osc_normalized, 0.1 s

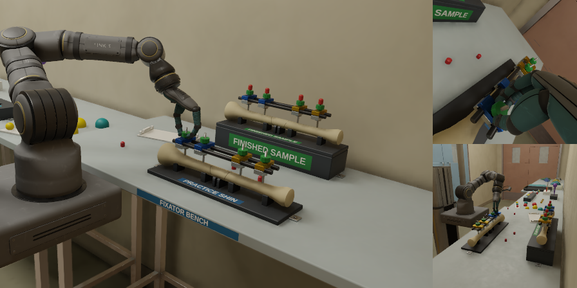R 375 -99 117, 0 0 -100, 14 -99 0, 14, tips 8 26 104, 20 52 105, 5 52 105. Base. Camera -392 -775 423, 76 57 -31, 62 -78 7

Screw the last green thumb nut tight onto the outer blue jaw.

[0.000, 0.000, 0.000, 0.000, 0.000, 0.000, 1.00, -0.025, -0.051, 0.006, 0.006, 0.026, 0.007, 0.001, 0.026, 0.006, 0.000, 0.000, 0.000]
